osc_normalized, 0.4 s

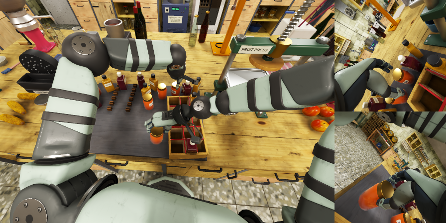R 318 102 186, -5 30 -95, -19 93 30, 45, tips 12 7 104, 20 65 105, 6 65 105, -8 36 47. L 607 65 176, 6 7 -100, -100 3 -6, 58, tips 12 -4 105, 20 -75 105, 5 -75 105, -8 -34 55. Base. Head 13 56. Camera 126 16 620, 55 12 -83, 22 -98 0

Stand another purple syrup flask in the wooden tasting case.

[-0.014, -0.167, 0.132, -0.018, -0.022, 0.463, 0.25, 0.000, 0.000, 0.000, 0.000, 0.000, 0.000, 0.000, 0.000, 0.000, 0.000, 0.000, 0.000, 0.158, 0.553, 0.009, -0.306, -0.041, 0.282, -0.64, 0.000, 0.000, 0.000, 0.000, 0.000, 0.000, 0.000, 0.000, 0.000, 0.000, 0.000, 0.000, 0.000, 0.000, 0.000, 0.000, 0.000]
